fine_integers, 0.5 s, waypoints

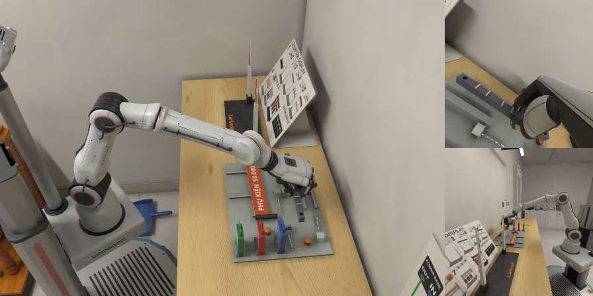R 607 -446 96, 11 -7 -99, 83 -54 13, 12, tips 22 49 176, 33 83 178, 9 82 178, -14 60 79, -31 60 72. Base. Camera -112 -1056 1168, 42 60 -68, 80 -60 -3
60741,-44582,9554,26554,14464,945,1206,2158,4907,17597,3346,8258,17769,905,8228,17763,-1433,6020,7944,-3128,5951,7198,0,0,0

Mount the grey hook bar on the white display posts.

60737,-44557,22944,26556,14468,967,1,2444,7695,16526,3118,7045,17323,795,6958,17180,-1465,6054,7924,-3069,5948,7178,-18,15,0
